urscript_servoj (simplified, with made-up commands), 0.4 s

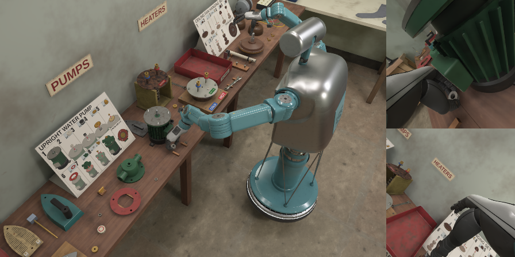R joints 75 62 -28 127 60 -80 38, 542 -270 338, 41 9 -91, 89 19 42, 96, tips 15 -12 123, 21 106 124, 4 106 125. L joints 106 58 -122 93 52 -75 126, 549 462 14, 7 -1 -100, -27 -96 -1, 18, tips 15 -30 124, 24 -62 126, 6 -65 125. Torso joints 211. Base. Camera -118 1330 1347, 36 -57 -74, -85 -53 0
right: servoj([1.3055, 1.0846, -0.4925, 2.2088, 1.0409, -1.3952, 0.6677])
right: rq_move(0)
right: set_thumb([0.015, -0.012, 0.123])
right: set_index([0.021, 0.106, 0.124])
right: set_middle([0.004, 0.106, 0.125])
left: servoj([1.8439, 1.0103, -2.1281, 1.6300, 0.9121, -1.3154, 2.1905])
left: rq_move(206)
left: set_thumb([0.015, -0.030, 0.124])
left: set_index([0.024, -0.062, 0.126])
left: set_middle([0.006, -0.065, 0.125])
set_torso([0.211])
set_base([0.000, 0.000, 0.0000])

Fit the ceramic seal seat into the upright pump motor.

left: servoj([1.9067, 1.0545, -2.1007, 1.6914, 0.9365, -1.3841, 2.1454])
left: rq_move(245)
left: set_thumb([0.015, -0.036, 0.123])
left: set_index([0.023, -0.059, 0.124])
left: set_middle([0.006, -0.063, 0.124])
set_base([0.000, 0.000, 0.0001])
